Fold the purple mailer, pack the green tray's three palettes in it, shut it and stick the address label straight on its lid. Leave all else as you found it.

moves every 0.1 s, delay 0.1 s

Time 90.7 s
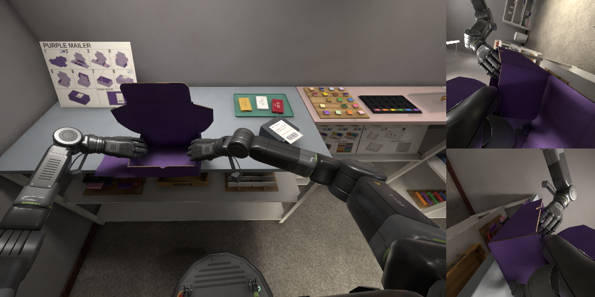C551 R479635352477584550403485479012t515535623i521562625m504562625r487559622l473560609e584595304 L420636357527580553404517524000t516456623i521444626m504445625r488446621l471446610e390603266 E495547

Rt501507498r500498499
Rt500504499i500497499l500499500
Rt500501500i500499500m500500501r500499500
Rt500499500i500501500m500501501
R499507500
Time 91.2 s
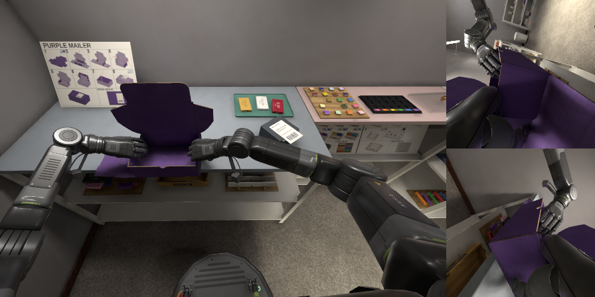C551 R479635352477584550403486480009t515537623i521560625m504560625r487558622l473559609e584595304 L420636357527580553404517524000t516456623i521444626m504445625r488446621l471446610e390603266 E495547

R499519498t500499500
R499524498501500500500t500499500m500501500
R500526498502500499500
R501529498503499498500
R502532499504499497500
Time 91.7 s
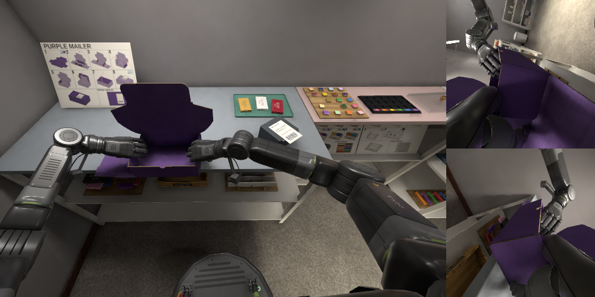C551 R478636352474583549404482480014t514533624i521561625m504562625r487558622l473559609e583596304 L419636358527580553404517523000t516456623i521444626m504445625r488446621l471446610e390603267 E495547

R502532499505500496500t501505499i500499500m500499500
Rt501506499i500498500r500499500
R499501503500500500500t502507499 L499502502500500500500
hold
hold
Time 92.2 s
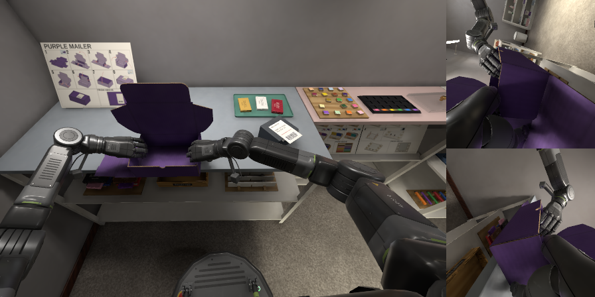C551 R478636351474586545404481480013t514533624i521560625m504561625r487557622l473559609e583596305 L419636358527581553404517523000t516456623i521444626m504445625r488446621l471446610e390603267 E495547

Rt501506499i500498500m500499500r500499499
Rt500507498
Rt499505499i500499500
Rt499504499
R499502499501500500500t499502499i500501500m500501500r500501500
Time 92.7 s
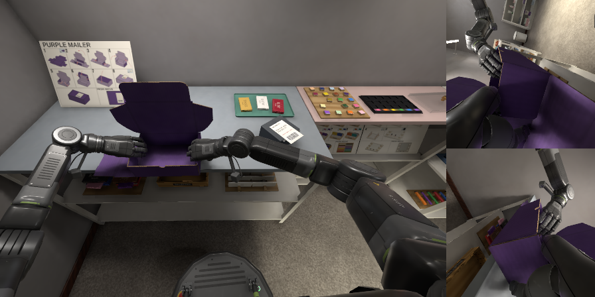C551 R478635351474585546404481481012t515533624i521560625m504560625r487557621l473559609e584596303 L419636357527581553404516523000t516456623i521444626m504445625r488446621l471447610e390603265 E495547

R499502500497500497500
R499502501493501494500
R499502502489501492500t500502500
R499501503487502490500t500501500
R499500504485502490500
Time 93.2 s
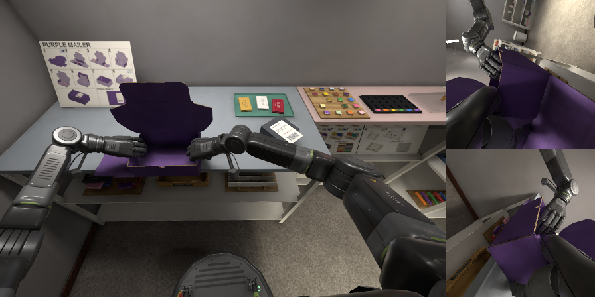C551 R478636351481591537402487483014t514533624i521562626m504561625r487559621l473559609e579592307 L419636357527581553404516523000t517456623i521444626m504445625r488446621l471447610e391603265 E495547

R499500503485502489500t500499500i500499500
R500501503484502489500i500499500
R500501503485502489500i500499500
R500502503486502490500i500499500
R501502502488502492500t500498500i500502500m500502500r500503500l500503500
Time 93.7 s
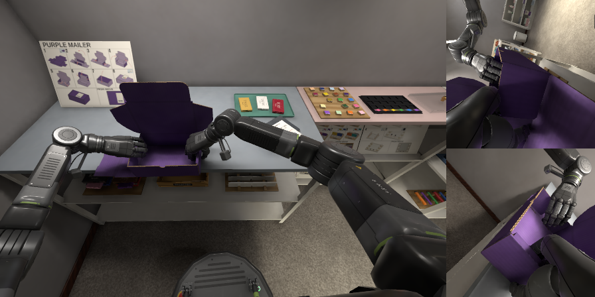C551 R478636352499599512401501488016t514531625i521562626m504561625r487558621l473559609e567586313 L420636357527581553404516523000t517456623i521444626m504445625r488446621l471447610e391603265 E495547

R502502501493501495500
Ri501503500
R502502499 Ll501503499
hold
hold
R501492499t500499500i500502500m500501500r500501500l500501500
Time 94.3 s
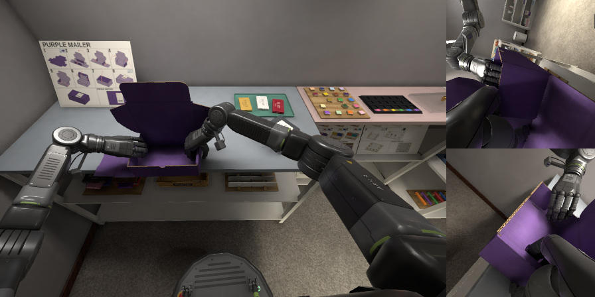C551 R478636353505600503401505490019t514529624i521564625m504563625r487561621l473562609e564585314 L420636357527581553404516523000t517456623i521444626m504445625r488446621l471447610e391603265 E495547

R501482499t500498500i500504500m500502500r500502500l500502500
R501467500500502500500m500502500
R502461499500506501500t500498500i500502500m500502500r500502500l500502500e508480506
R504460499500511502500t501498500m500502500r500505500l500506500
R506467498499515502500t501498500m500502499r500506500l500507500 L501503499500500500500
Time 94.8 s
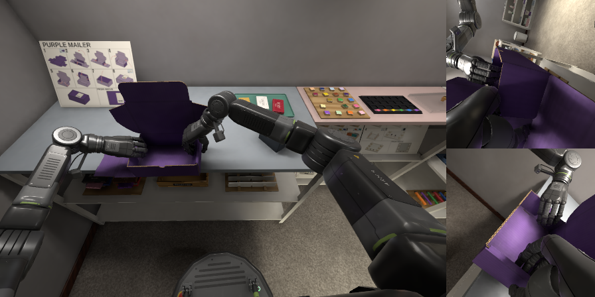C551 R479623352504600503400504497026t514527624i521569625m504568626r487565622l473565609e568578316 L420636357527581553404517523000t517456623i521444626m504445625r488446621l471447610e391603265 E495547

R509478497498518503500t501498500r500504500
R510487497497518503500t500498500i500501500m500502499r500502500l499504500
R510496497497516503500m500501500
R508501497497513502500t500499500
R506506498498509502500
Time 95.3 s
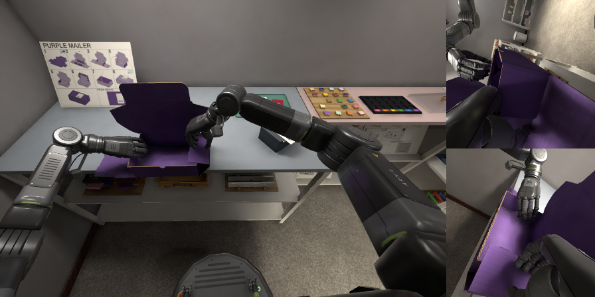C551 R482617351500600498403501524030t515525624i521569625m504570625r487569622l472572609e576578315 L419636357527581553404516523000t517456623i521444626m504445625r488446621l471447610e391603265 E495547

R503510499
R501511499
R501510499
R502510499
hold
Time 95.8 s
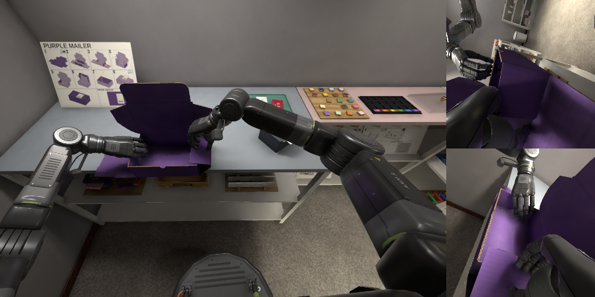C551 R482619351497600498404498528029t515525624i521567624m504569625r487569622l472572609e577580314 L419636358527581553404516523000t517456623i521444626m504445625r488446621l471447610e391603266 E495547

R503510499i500503501
Ri499504502m500500501
hold
R503510499500499497500t500497500i499508502m500503501r500503500l500502500 L501505500t501477489i498519492m501507497l502503499
R504510499501499498500i500509501m500504500 L501508500t501475487m501508496
R505510499501498498500t500495500i500512501m500507500r500505500l500504500 L500510500i499520491
R504509500501497499500i500513501m500507500l500504500
R504508500501497499500t500496500i500513501m500506500r500504500l500504500 Lt502476488
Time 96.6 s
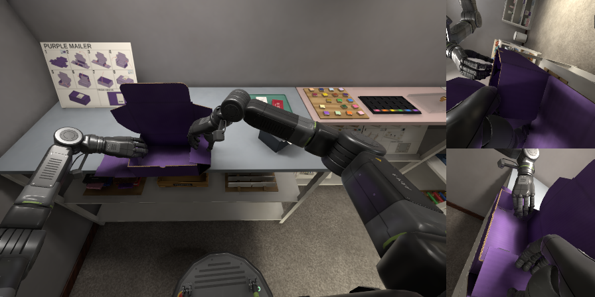C551 R483619352497600499404497526036t515521624i521571625m504574625r487573622l472575609e578580314 L419637358527581553404516523000t516456623i520444626m504445625r488446621l471447610e391603267 E495547

R503508501502497500500t500496500i500514501m500506500r500504500l500504500
R503507501502497500500t500495500i500515500m500506500r500504500l500504500 L500511498t501476488i497519492
R502507501502497500500t500495500i500516500m500503500r500504500l500504500
R502506501501497500500t500496500i500517500r500504500l500504500
R502505501501497500500t501496500i500517500m500502500r500505500l500505500
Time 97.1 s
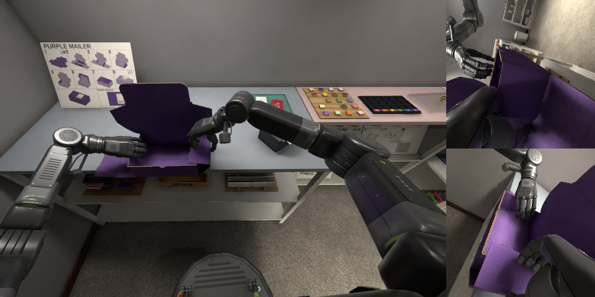C551 R484619351494600502403494522049t514515624i521578625m504581625r487579622l472581609e580581313 L419636358527580554404517523000t518456623i523444626m504446625r488447621l472447610e391603266 E495547

R501505501502497501500t501495500i500518499m500503500r500505500
R501506500503496504500i500515499l500503500
R500508500503495510500t500496500i500512499m500503500r500503500l500502500
R500510501502494518500i501506500l500502500
R500511501503494522500t500498500i500495501m500504501r501502500l500502500
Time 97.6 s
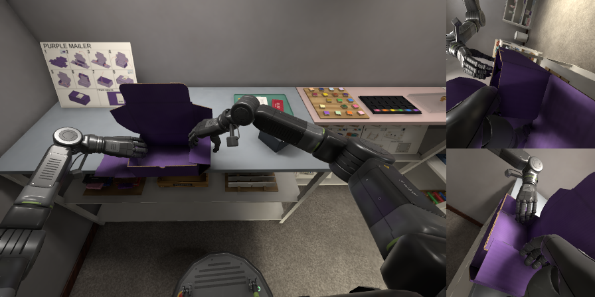C551 R485620352486599506402485516066t515509624i521597624m504583624r487585622l472587609e583584310 L419636358527580554404517523000t518456623i522444626m504446625r488447621l472447610e391603266 E495547

R500511501503495521500i500489501m500505501
R499509501502496516500t500502500i500492501m500502501r500498500l500498500
R496506502501497509500i500494500m500500501
R493503502500497504500t500505500i500495500m500496501r500495500l500496500e495504500
R492502501500497502500i500495500l500497500
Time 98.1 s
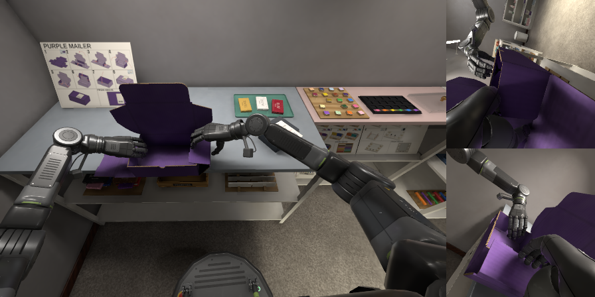C551 R484622352456589507411455507061t515509625i521588625m504583624r487584622l472586609e586596302 L419636358527580554404517523000t518456623i522444626m504446625r488447621l472447610e391603266 E495547

R492502501500496501500t500504500i500494500m500496501r500495500l500496500
R491502501500496501500t500499500i500495500l500496500
R489502501500496499500i500495500m500496501r500495500l500496500
R487503501500496496500i500495500l500496500
R486504501500495493500t500501500i500495500m500497501r500497500
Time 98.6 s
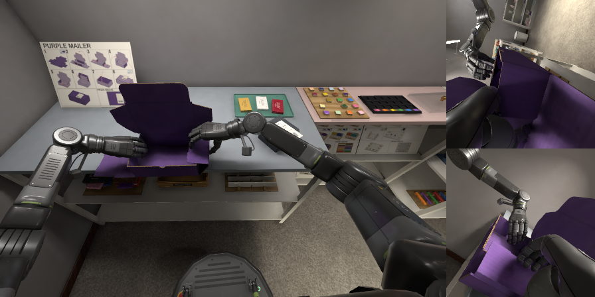C551 R480622353453588505412453503056t515507624i521580625m504577625r487578622l473580609e582596304 L419636358527580554404517523000t518456623i522444626m504446625r488447621l472447610e390603266 E495547

R485507501500495492500i500499500m500502501r500497500l500497500
R487508501500495494500t500514500i500496500m500500501r500496500l500497500
R491508501500497496500t501526498i500491499m500497500r500497500
Rt501530496i500488498m500493499
R499503500t501521497i500491498m500493498
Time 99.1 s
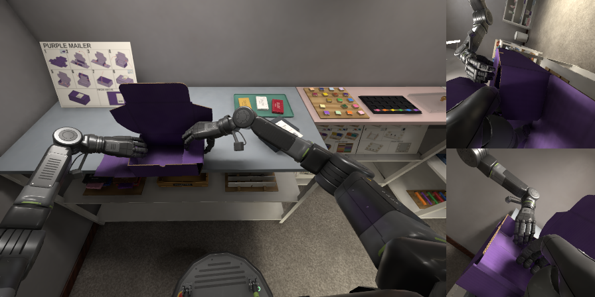C551 R476623353461592502408461497052t516510625i521576625m504578625r488573622l473576609e577594308 L419636358527580554404517523000t518456623i522444626m504446625r488447621l472447610e391603266 E495547

Rt500513499i500494499m500494499
Rt500506500i500497500m500496500
Rt499503500i500499500
R499502500500501502500
R500502499500501505500t500503500m500498500
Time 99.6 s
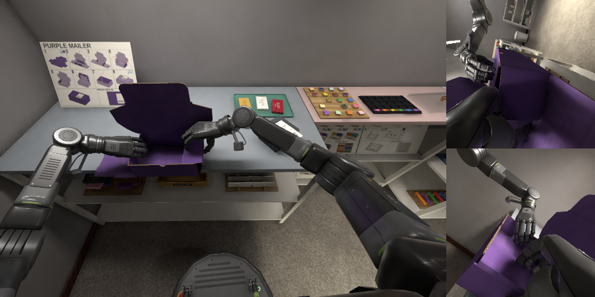C551 R476623353460592502408460497051t516511625i521576625m504577625r488573622l473576609e577594308 L419636358527580554404517523000t518456623i522444626m504446625r488447621l472447610e391603266 E495547

R501501499500502507500t500502500m500499500
R501500499500502508500t501500500i500501500m500501500r500501500l500501500
R502500499500502509500t501499500i500502500m500502500r500502500l500502500
R502500499500502509500t501500500i500501500r500501500l500501500
R502498499500502509500t501499500i500502500m500502500r500502500l500502500
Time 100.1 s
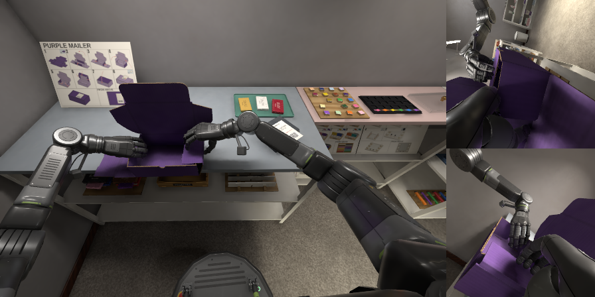C551 R477623353449586504414449500054t515509625i521577625m504578626r488574622l473577609e580600302 L419636358527580554404517523000t518456623i522444626m504446625r488447621l472447610e391603266 E495547

R502498499500502508500t500497500i500503500m500503500r500503500l500503500
Rt501497500i500503500
R500500500500501502500l500502500
Rr500501500
hold
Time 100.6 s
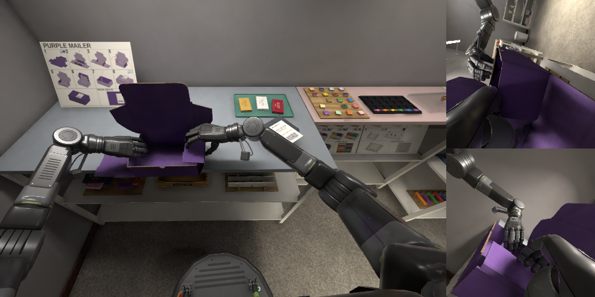C551 R477622352442581505419441502061t516505624i521580625m504581625r487577622l473580609e581603299 L419636358527580554404517523000t518456623i522444626m504446625r488447621l472447610e391603266 E495547

hold
R498500500500499499500t500507500i500497500m501498500
R496500501t500517499i500492499m501496499r500498500l500497500
R495500501500498498500
R495500501t500515499i500492499m500494499r500497500l500497500
R495500501500498498500t500508499i500495500m500495500r500494500l500494500
